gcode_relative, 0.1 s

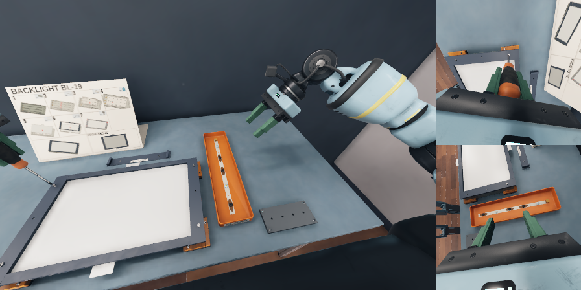R 521 -190 216, 1 65 -76, 100 0 1, 62. L 523 481 206, 1 0 -100, 95 -32 1, 29. Base. Head -10 45. Camera 181 -14 493, 70 -13 -70, -18 -98 0

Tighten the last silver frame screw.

T2 G91 G1 X0.9 Y0.1 Z0.5 A0.0 B0.0 C12.9 S0.3
